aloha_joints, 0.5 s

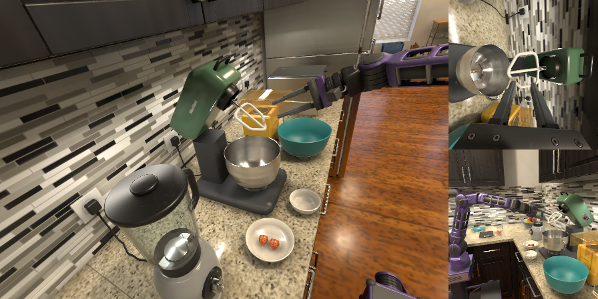R joints 17 13 -11 89 70 37 24, 656 -175 342, 92 13 -38, 40 -17 90, 32. Torso joints 55. Camera 482 400 601, 48 -69 -54, -86 -48 -16
[0.297, 0.219, -0.200, 1.556, 1.230, 0.641, 0.414, 0.40, 0.055]

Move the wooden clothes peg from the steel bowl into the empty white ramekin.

[0.412, 0.453, -0.170, 1.477, 1.406, 0.835, 0.347, 0.40, 0.055]
